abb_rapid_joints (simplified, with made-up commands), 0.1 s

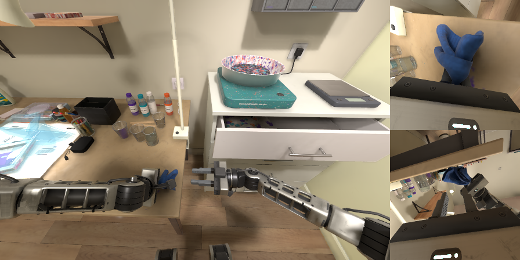R joints 14 40 -53 95 -41 38 -109, 356 -20 801, 16 98 -11, -99 16 1, 34. L joints 54 45 -103 125 11 -72 -1, 367 126 760, 55 -10 -83, -82 13 -56, 12. Torso joints 398. Base. Camera 122 -5 1274, 72 -5 -70, -7 -100 0
T_ROB_R: MoveAbsJ [13.8,40.1,-52.7,94.6,-41.3,38.0,-109.5], v10, fine, tool0;
T_ROB_R: g_MoveTo 34.1;
T_ROB_L: MoveAbsJ [54.3,45.5,-102.7,124.8,11.2,-71.6,-1.3], v10, fine, tool0;
T_ROB_L: g_MoveTo 12.3;
Set_torso [397.5];
Set_base [0.0,0.0,0.0];

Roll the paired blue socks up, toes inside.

T_ROB_R: MoveAbsJ [13.6,40.9,-52.3,95.2,-40.9,38.4,-109.4], v50, fine, tool0;
T_ROB_L: MoveAbsJ [51.4,45.9,-105.3,125.8,-2.0,-72.8,3.8], v150, fine, tool0;
T_ROB_L: g_MoveTo 28.3;
Set_torso [399.0];
